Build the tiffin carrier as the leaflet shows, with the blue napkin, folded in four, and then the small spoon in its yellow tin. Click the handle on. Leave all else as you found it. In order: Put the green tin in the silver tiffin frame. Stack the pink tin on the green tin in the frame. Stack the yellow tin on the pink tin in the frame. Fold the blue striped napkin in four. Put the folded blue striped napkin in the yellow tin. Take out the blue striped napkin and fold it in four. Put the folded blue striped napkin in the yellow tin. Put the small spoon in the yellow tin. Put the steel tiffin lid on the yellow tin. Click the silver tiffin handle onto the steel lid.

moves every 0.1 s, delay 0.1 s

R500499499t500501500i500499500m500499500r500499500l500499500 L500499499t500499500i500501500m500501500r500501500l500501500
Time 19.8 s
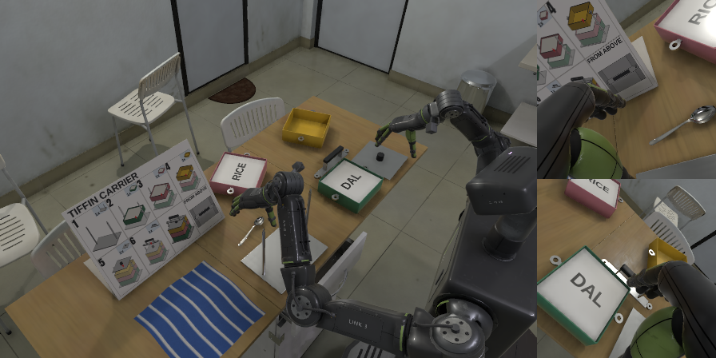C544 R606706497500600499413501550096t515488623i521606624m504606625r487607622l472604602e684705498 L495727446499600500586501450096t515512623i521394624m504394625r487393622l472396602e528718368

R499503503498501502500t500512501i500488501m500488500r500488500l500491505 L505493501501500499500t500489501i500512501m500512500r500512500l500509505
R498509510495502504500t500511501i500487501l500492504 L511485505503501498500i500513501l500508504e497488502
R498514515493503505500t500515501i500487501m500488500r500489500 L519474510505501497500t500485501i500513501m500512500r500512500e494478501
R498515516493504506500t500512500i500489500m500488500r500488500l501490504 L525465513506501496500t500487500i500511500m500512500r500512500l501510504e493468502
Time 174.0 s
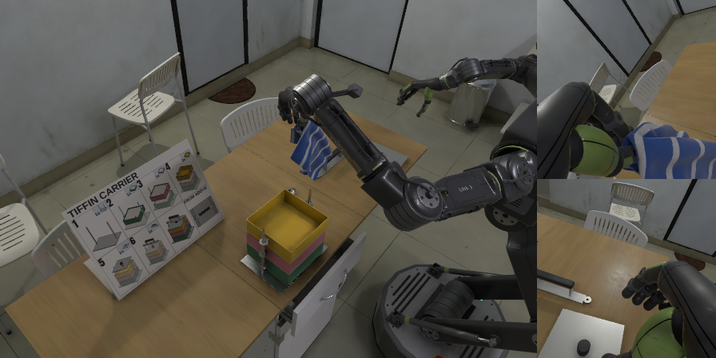C544 R628704549465591477430491570066t515506624i521587625m504587625r487588622l473589609e731678574 L526651465501597524525523406000t515463626i521451625m505452626r487453622l472451609e574646383

R469503474493499505500 L521503527500482496500e503496496
R469503474493499505500 L524510524500483495500
R469503474493498504500e465511497 L527517520499484494500
R469503474493498504500e465511495 L527524515497485493500
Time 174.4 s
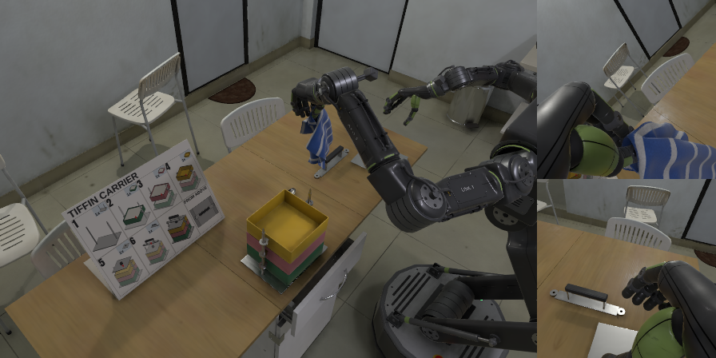C544 R613706537461586467429494570066t515506624i521587625m504587625r487588622l473589609e716683573 L535656475501597524549520415000t515463626i521451625m505452626r487453622l472451609e575645381

R468502475494499504500e466512493 L527527511497487493500
R468503475494499504500e466513490 L525530508497489493500
R469503474493499505500e468514488 L523532506497491494500
R470504474493499505500e470514487 L520533504496492494500
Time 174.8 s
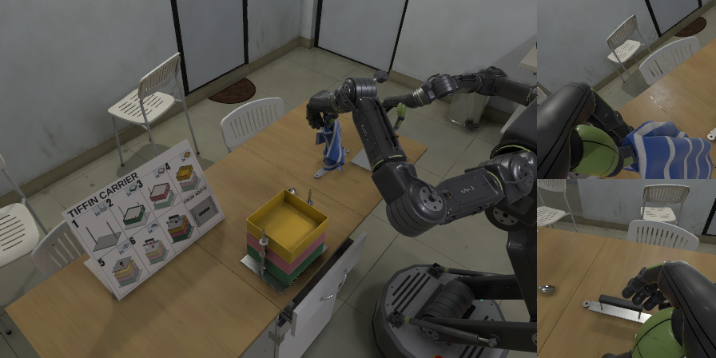C544 R599707526457580458427497569066t515506624i521587625m504587625r487588622l473589609e701689569 L545669479507598520564511424000t515463626i521451625m505452626r487453622l472451609e575647380

R471503475494499504500e471511487 L517531502497493495500
R473503478494500504500 L513530501497494495500
R475502480495500504500 L510529499497495496500
R480501484496499503500 L507526499498496497500
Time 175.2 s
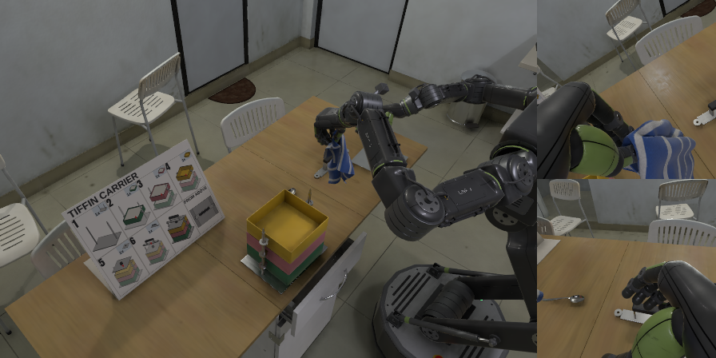C544 R586709516453573451427499568066t515506624i521587625m504587625r487588622l473589609e690694563 L551683480513598516572502430000t515463626i521451625m505452626r487453622l472451609e575649380

R486500488497499502500 L506520498499498498500
R494500493498500501500 L504511499499499499500
hold
hold
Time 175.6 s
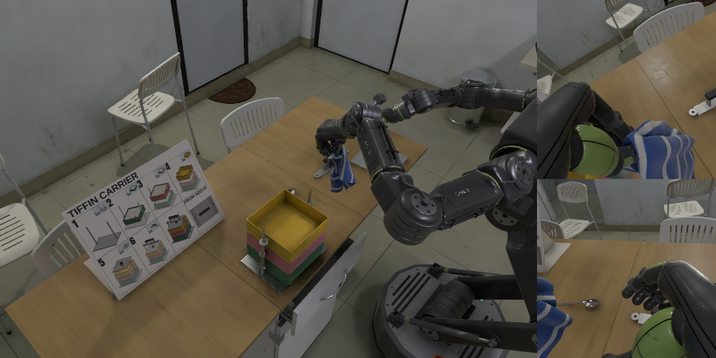C544 R582709512452571448426500568066t515506624i521587625m504587625r487588622l473589609e686695561 L552689479514598515573500432000t515463626i521451625m505452626r487453622l472451609e575651380

L502498500500500500500
hold
R501499500
hold
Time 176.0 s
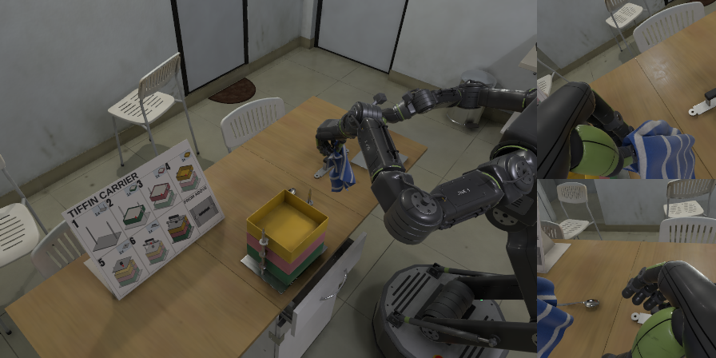C544 R582709512452571448427500568066t515506624i521587625m504587625r487588622l473589609e686695561 L552689479514598515573500432000t515463626i521451625m505452626r487453622l472451609e575651380

hold
L502498500
hold
hold
hold
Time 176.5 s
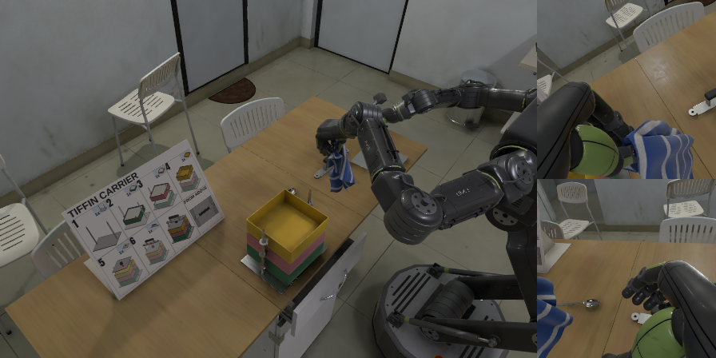C544 R582709512452571448426500568066t515506624i521587625m504587625r487588622l473589609e686695561 L552689479514598515573500432000t515463626i521451625m505452626r487453622l472451609e575651380

hold
hold
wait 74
R497499498498495501500t500501500i500499500r500497500l500498500 L501498501500505500500
R493500495496490502500t500506500i500496500m500498500 L500498503500511500500
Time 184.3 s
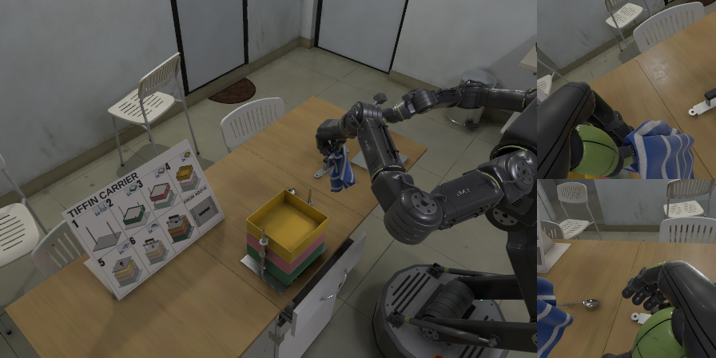C544 R582709511454570446425501566066t515506624i521587625m504587625r487587622l473589609e686695561 L552689479515598515571500430000t515463626i521451625m505452626r487453622l472451609e575651380

R490501494494488503500t500503500i500497500m500497500 L499499504500515500500
R489501493493486503500t500507500i500496500 L500499505501517500500
R488501493493485504500t500499500i500500501e494492501 L500498505501517500500
R488500493494486504500t500499500i500501500 L500498505500517500500e497495507
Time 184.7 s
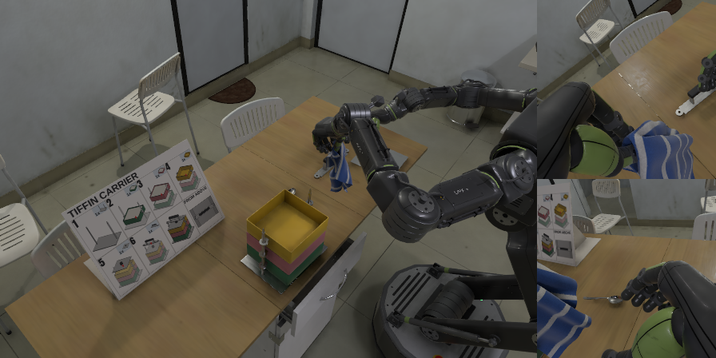C544 R577710508463562431413503549057t515512624i521583625m504585625r487585622l473587609e685694561 L552689481518598511553500415000t515463626i521451625m505452626r487453622l472451609e574651381

R489500492494486503500 L501498504500517500500e496494510
R489500492493485503500 L501498504501517500500e496496509
R488501493493486504500 L500499504500517500500
R488500492493486504500 L500499505500517501500
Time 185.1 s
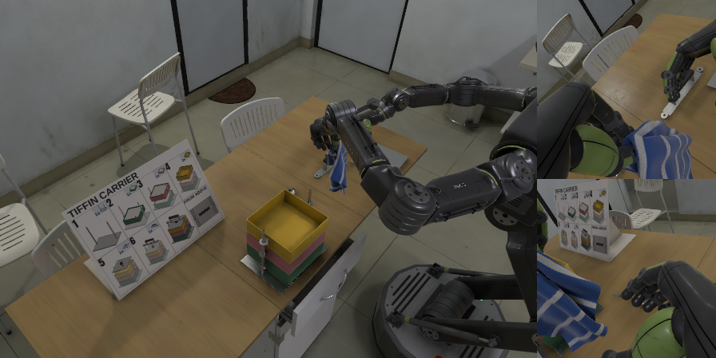C544 R571710505476554419405502530060t515510624i521585625m504585625r487585622l473587609e679692558 L551688483521598506530500404000t515463626i521451625m505452626r487453622l472451609e572649385

R490500493494488503500 L501499504500515501500
R493500494495490503500 L501499503500512500500
hold
R501499498499498501500 L502498500500502500500
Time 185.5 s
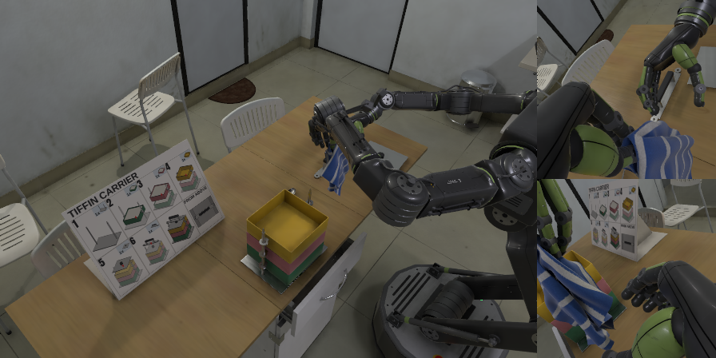C544 R568710502486547413401500516060t515510624i521585625m504585625r487585622l473587609e674697552 L551689484521598503513500401000t515463626i521451625m505452626r487453622l472451609e570648389

hold
hold
L501499500
hold
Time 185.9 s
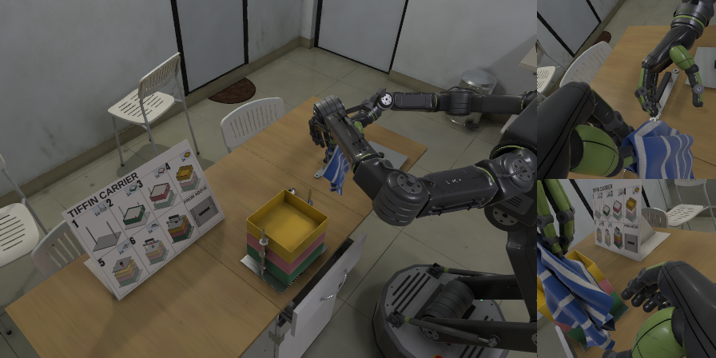C544 R568710502486547413401500516060t515510624i521585625m504585625r487585622l473587609e674697551 L551688484521598502512500401000t515463626i521451625m505452626r487453622l472451609e570648389

hold
hold
hold
hold
